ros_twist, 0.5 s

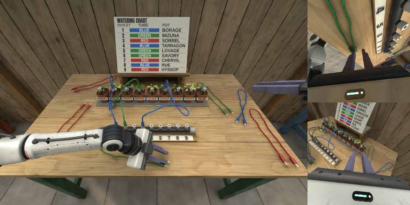R 514 -379 286, 70 45 -56, 54 -84 0, 24. L 364 -42 33, 8 -63 -77, 94 -21 28, 26. Base. Head 0 45. Camera 150 1 575, 70 0 -71, 0 -100 0

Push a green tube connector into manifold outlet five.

right_twist: {linear: {x: 0.000, y: 0.000, z: 0.000}, angular: {x: 0.00, y: 0.00, z: 0.00}}
right_gripper: {position: 0.024}
left_twist: {linear: {x: 0.000, y: -0.001, z: -0.010}, angular: {x: 0.10, y: 0.47, z: 0.00}}
left_gripper: {position: 0.000}
cmd_vel: {linear: {x: 0.000, y: 0.000}, angular: {z: 0.000}}
head: {pan: 0.00, tilt: 0.00}
